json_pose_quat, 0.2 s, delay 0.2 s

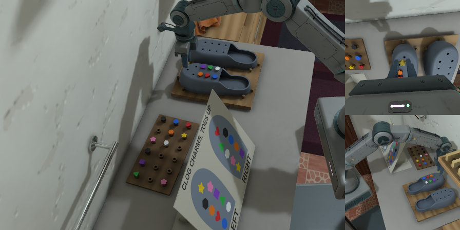R 616 -323 134, 0 0 -100, -28 -96 0, 21. Base. Camera 564 864 1272, 7 -63 -77, -100 -1 -8
{"arm": {"position": [0.616, -0.323, 0.134], "rotation": [0.001, -0.990, 0.143, -0.001], "gripper": 0.021}, "base": [0.000, 0.000, 0.000]}

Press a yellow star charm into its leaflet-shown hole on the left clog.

{"arm": {"position": [0.614, -0.330, 0.133], "rotation": [0.000, -0.990, 0.143, -0.001], "gripper": 0.018}}
